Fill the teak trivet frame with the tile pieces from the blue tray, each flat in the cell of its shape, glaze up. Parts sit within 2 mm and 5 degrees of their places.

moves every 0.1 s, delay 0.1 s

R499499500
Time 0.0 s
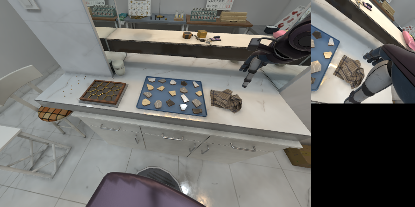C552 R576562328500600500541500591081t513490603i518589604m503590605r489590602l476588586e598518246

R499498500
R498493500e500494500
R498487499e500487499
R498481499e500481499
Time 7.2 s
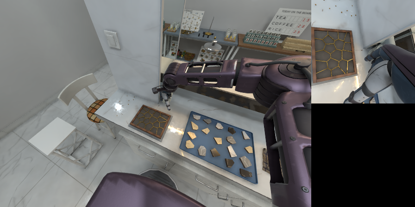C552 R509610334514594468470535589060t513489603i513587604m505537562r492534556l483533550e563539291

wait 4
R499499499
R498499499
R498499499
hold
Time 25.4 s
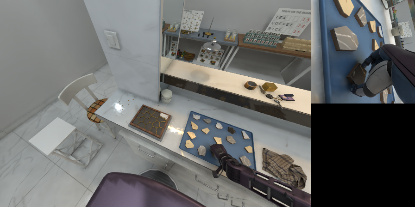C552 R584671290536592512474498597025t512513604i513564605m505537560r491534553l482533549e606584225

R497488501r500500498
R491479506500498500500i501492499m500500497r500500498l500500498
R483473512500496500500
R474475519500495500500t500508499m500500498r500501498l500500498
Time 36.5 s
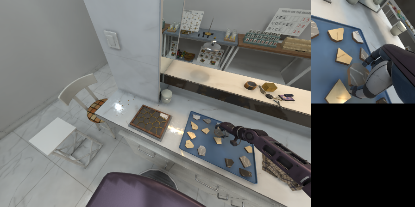C552 R592659317499600502470498595029t512510604i512567605m505537555r492534549l482533545e604586235

R438499519500492500500
R438499519500492501500
R439499520500492501500
R438499520500492500500
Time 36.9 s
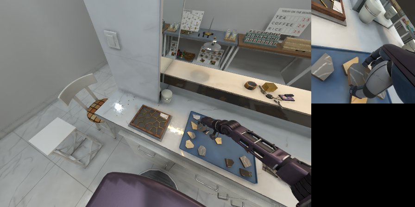C552 R567658325499600502459498591030t512510604i512567605m505538554r492535549l482533544e599590246

R438500519500493500500
R438500519500493500500
R438499520500492500500e468508535
R438498520501492500500e465505535
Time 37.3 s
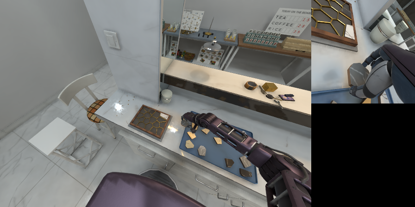C552 R542659333498600502450498587030t512510604i512567605m505538554r492535549l482533544e588596258

R438499519501492500500
R438499519500492500500
R439499519500492500500
R438500520501492500500
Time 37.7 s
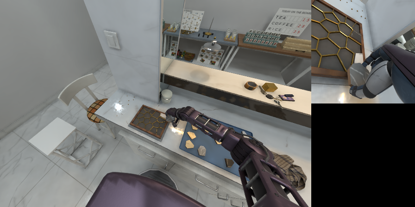C552 R517659341498600501440498580030t512510604i512567605m505538554r492535549l482533544e573598272

R438502520501492500500
R443504518501493500500
R452506514500494500500
R465508510500496500500
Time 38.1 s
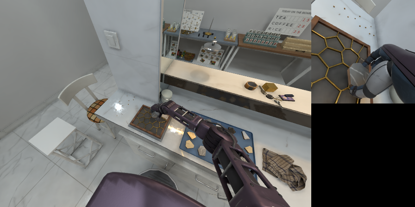C552 R493660350498600501432498573030t512510604i512567605m505538554r492535549l482533544e550598283

R477506507501497500500
R488504504
hold
R498500500
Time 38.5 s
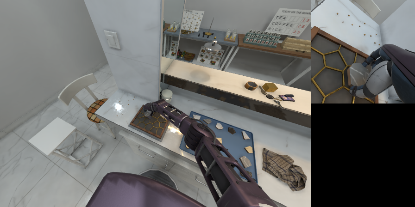C552 R483662353498600501428498569030t512510604i512567605m505538554r492535549l482533544e536597285

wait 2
R500500499
Rt499508499i501492499r499501499l500501499
R501500499
R502500498
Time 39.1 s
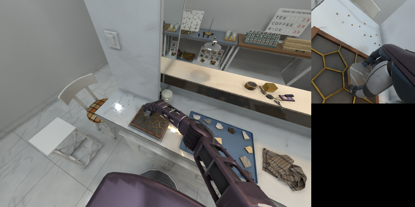C552 R482663353498600502428497569030t512510604i512567605m505538554r492535549l482534544e535597285

R501500498
hold
hold
R498502500500502499500
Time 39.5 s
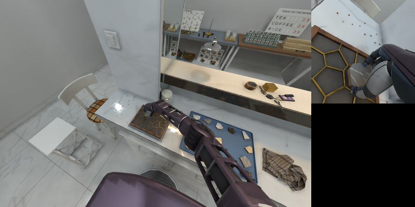C552 R482663353498600502428497570030t511510604i513567605m505538554r491536548l482534544e536598285

R497504501500503499500t502509500
R497505500
R499505500500501500500
R500505500
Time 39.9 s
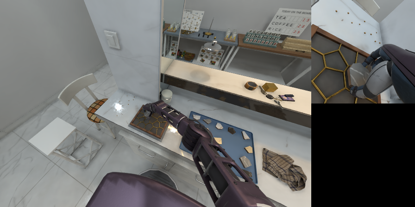C552 R482664353499600501430498571030t512510604i513567605m505538554r491536548l482534544e533598285

R500505500t500506500i500494500
Rt500502500i500498500
R499502499t500499500i500501500
Rt500497500i500503500
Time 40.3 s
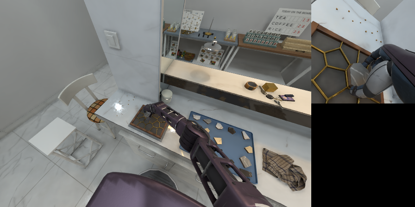C552 R482666353498600501430498572030t512509605i512567605m505538554r491536548l482534544e531598284

Rt500495500i500505500
hold
R500499499
R500494500t501500500m500499503r500498502l500500501
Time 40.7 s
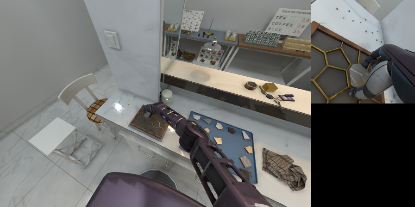C552 R482667353499600501430498572037t512505605i512572605m505538554r491536548l482534544e531598284

R501489499i500499500m500499508r500498508l500498506
R507486494t501506500i500495500m500499507r500499506e527496503
R515484488500499500500t501500500i501500500m500500505r500500505
R526487481500498500500t500501500i500501500
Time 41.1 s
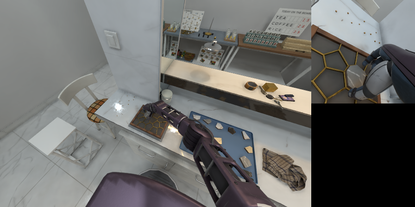C552 R483663353499600502430498572035t512506605i512571605m505536560r491534554l482533548e537597285

R534490475500498501500t500499500
R543495468499497501500
R549498464499497500500
R552500462499497500500
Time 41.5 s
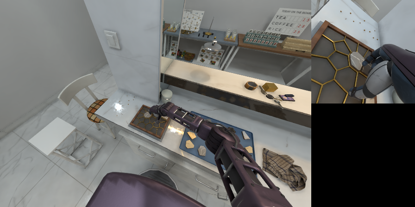C552 R496659343498600502428497570035t513507605i512572605m505537562r491534555l482532550e558598280

R552500461499497500500
R552500461499497500500e551490466
R552500461499496500500
R552500462500496500500
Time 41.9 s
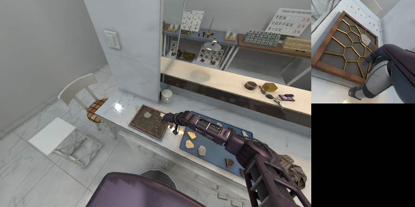C552 R517659328498600502426498567035t513507605i512572605m505537562r491534555l482532550e581597267

R551501462500497500500
R552501462499497500500
R552501462499497500500
R552503462499497500500
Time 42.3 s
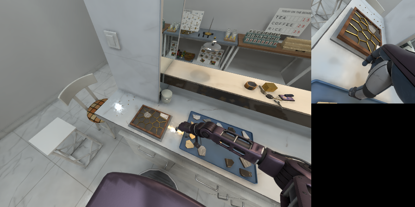C552 R539659312498600502423498563035t513507605i512572605m505537562r491534555l482532550e597591250

R550507464499497500500
R544512468500497500500
R535514475500498499500
R524513483500498499500
